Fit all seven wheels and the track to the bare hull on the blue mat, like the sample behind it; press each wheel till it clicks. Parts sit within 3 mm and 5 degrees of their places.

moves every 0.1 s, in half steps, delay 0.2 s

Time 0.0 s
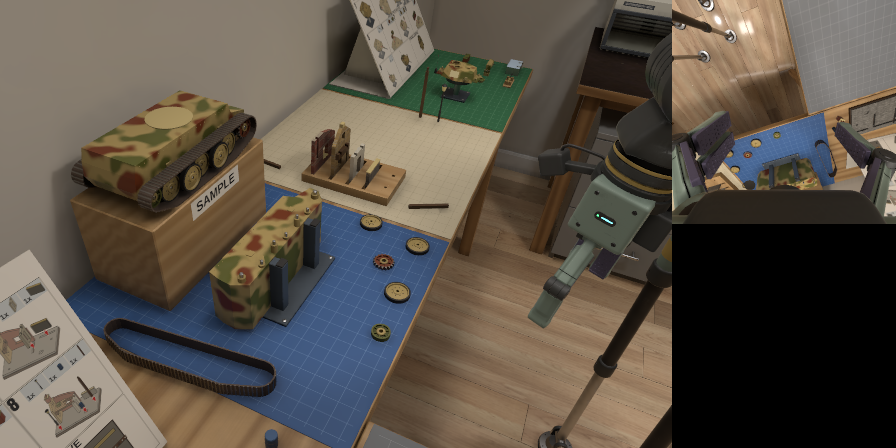C539 R566600350486599500432491427120e652584337

hold
R491502513500502504500e504494502
R478504533503508508500e506484506
R463508554504514514500e511472510
R449512572507516522500e503484505
R442514584509520525500e485508495
R438514589510522527500
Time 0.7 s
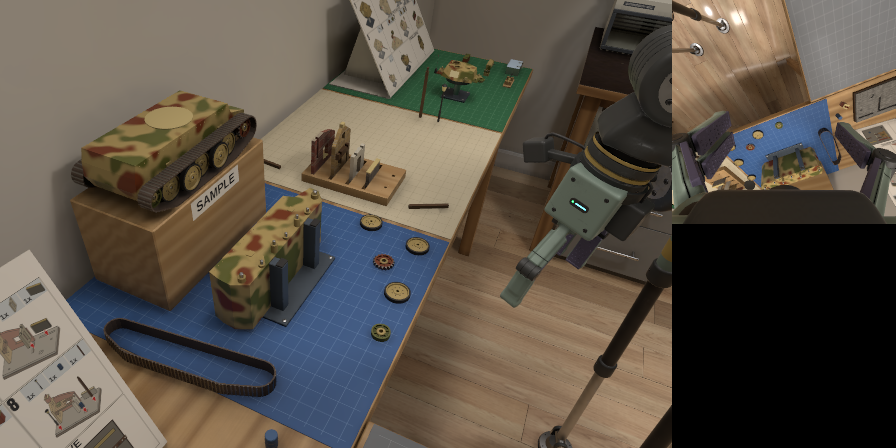C539 R558602361476597504427485433120e653579339

R436514590512522526500
R435514593514522526500
R435514595514522526500e452540488
R437514594514522526500e450538491
R437512592516522525500e442544494
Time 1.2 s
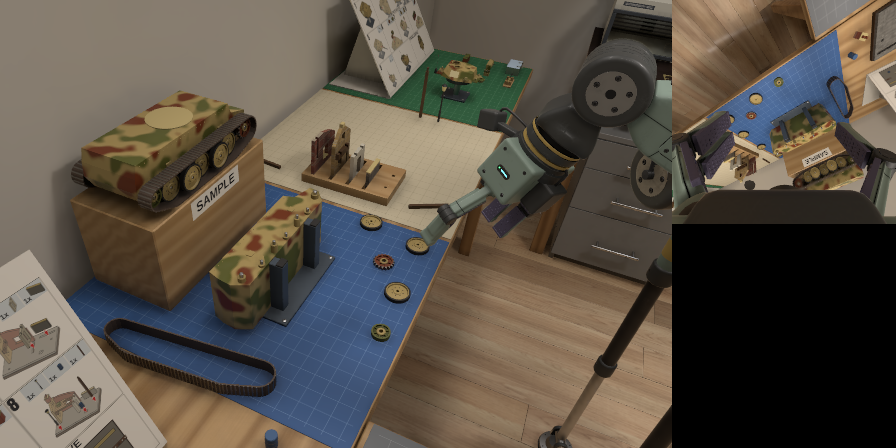C539 R541606385457588520420473446120e641588335

R435512595518522524500e437550494
R439514591517520523500e438548499
R441514589517520523500e437550502
R451510573516518518500e448548504
R462506557514514515500e461536506
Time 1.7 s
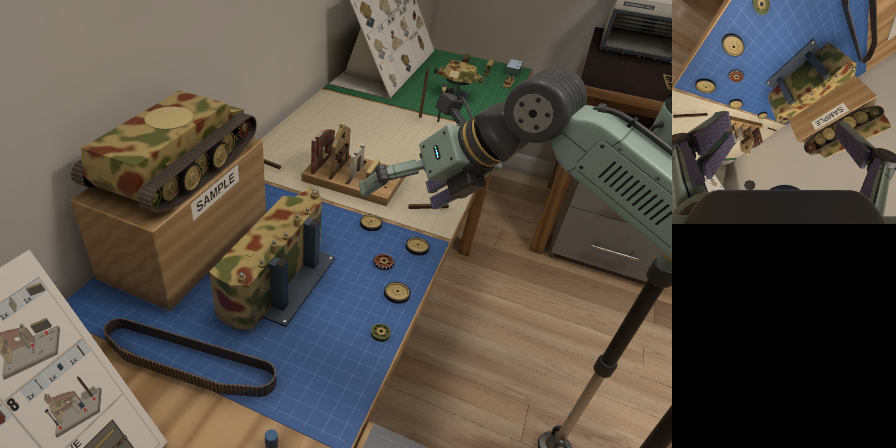C539 R525610410446574541417463458120e625599335

R475504532508508509500e474526504
R490500514e488512500
hold
hold
R502504499500500500460
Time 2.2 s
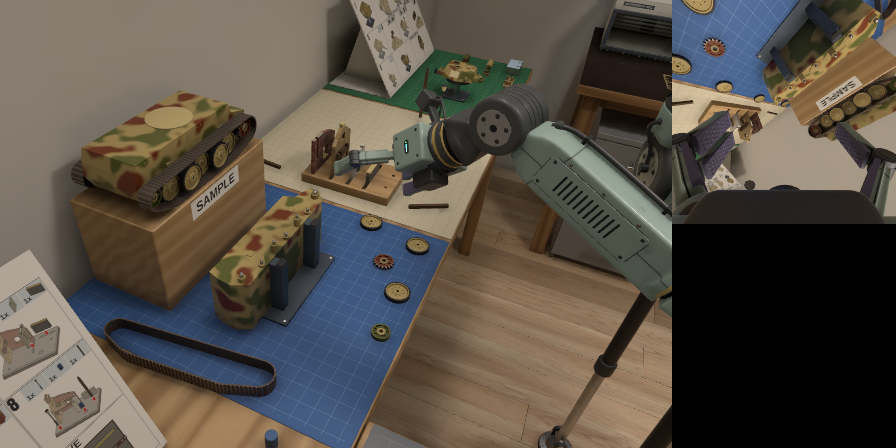C539 R519611418445567549417460461120e618604336

R507518496494502494460
R515534493489506486460
R519548493483510480460
R521556492481510477460
R521560492477510474463e481468507
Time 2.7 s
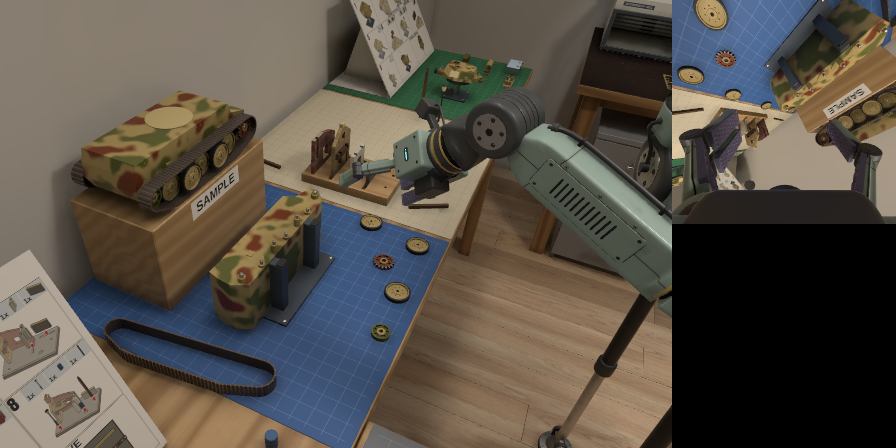C539 R522617417453575546412465468097e617603336

R521560489475510475500
R522558491475512475500
R522558491473512477500
R521558489473510479500
R521560489473510479500e469474515
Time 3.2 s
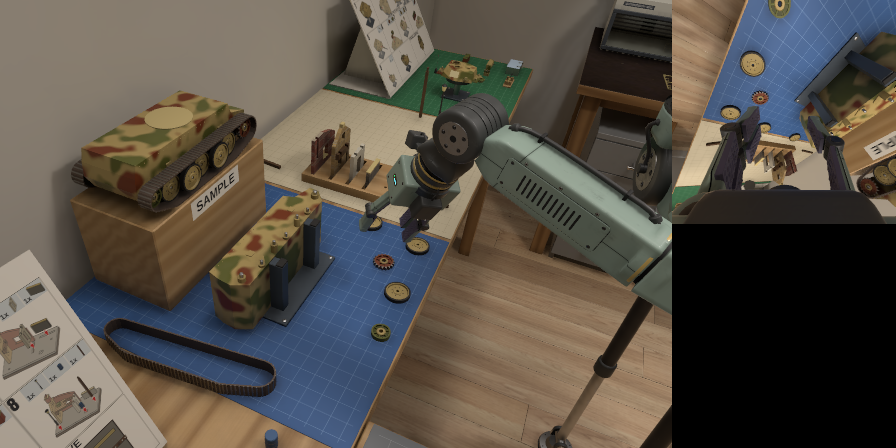C539 R528635414478593529403482485060e611596339

R521560492473512479500e466472517
R521560492471512480500
R518560491470510483500
R516558492474510485500
R511554495484506489500
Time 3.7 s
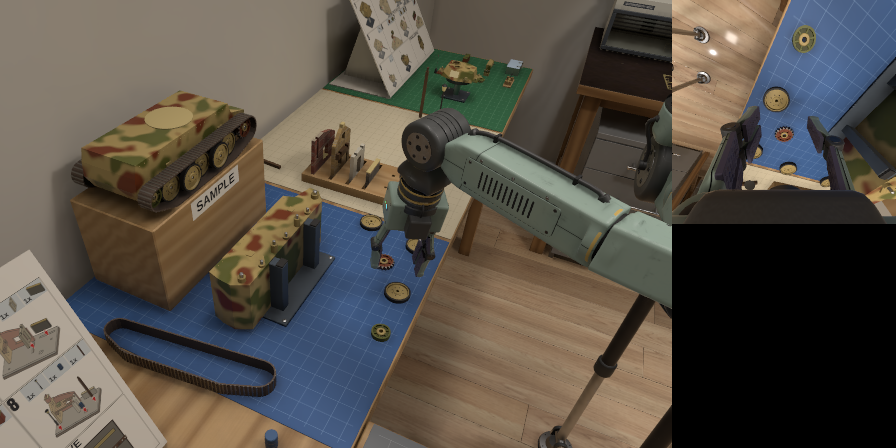C539 R533650412495600507400496497060e601590344

R506542498
R502526499
hold
R500500500
hold
